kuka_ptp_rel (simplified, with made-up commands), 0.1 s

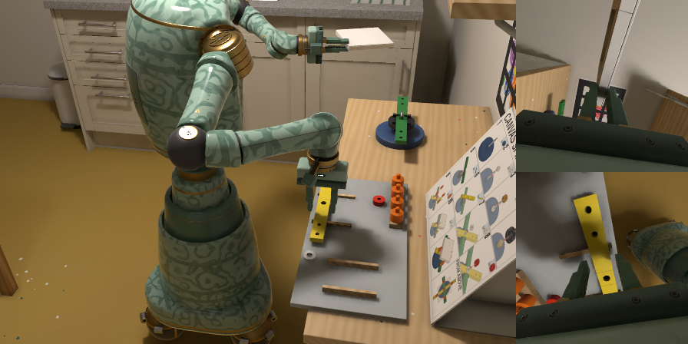R joints 116 128 -114 127 -139 108 -92, 199 -523 53, 0 1 -100, -86 52 0, 42. L joints 68 42 -90 125 -9 -75 -156, 539 73 174, 94 -35 -3, 3 0 100, 15. Torso joints 310. Base. Camera -225 -1453 870, 23 79 -57, 95 -31 -5

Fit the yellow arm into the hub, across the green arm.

R: PTP_REL {A1 0.26, A2 -0.14, A3 -1.23, A4 -0.53, A5 -0.13, A6 -1.13, A7 0.44}
L: PTP_REL {A1 0.04, A2 -0.02, A3 0.00, A4 -0.08, A5 0.03, A6 0.07, A7 0.00}
L: GRIP(7.4)
